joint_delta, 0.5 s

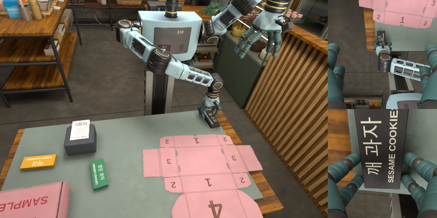R joints 84 -21 -111 65 -88 67 -7, 362 186 29, 2 6 -100, 8 -100 -5, 56, tips 19 -36 131, 19 36 131, -19 37 131, -19 -36 131. L joints 142 9 -139 41 -32 109 -71, 527 187 491, 0 0 -100, 0 -100 0, 112, tips 19 66 131, 19 -66 131, -19 -66 131, -19 66 131. Torso joints 720. Base. Camera 1073 -290 776, -71 21 -67, 22 97 7

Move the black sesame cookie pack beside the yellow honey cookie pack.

R509504507509503505504478t500514498i500481497m500481497r500519497 B500500500
